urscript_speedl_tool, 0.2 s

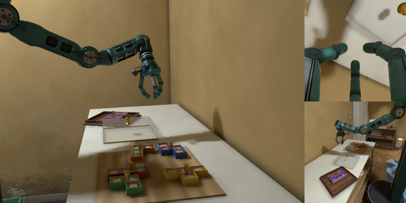R 0 215 1343, 12 99 4, -24 -1 97, 34, tips 0 -25 152, 22 13 152, -22 13 152. Base. Camera 1214, -1 18 98, 100 3 0

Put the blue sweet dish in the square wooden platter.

speedl(in_tool([-0.010, 0.005, 0.012, 0.00, 0.01, 0.00]), a=5)
rq_move(196)
set_thumb([0.000, 0.000, 0.000])
set_index([0.000, 0.000, 0.000])
set_middle([0.000, 0.000, 0.000])
set_base([0.047, -0.004, -0.54])
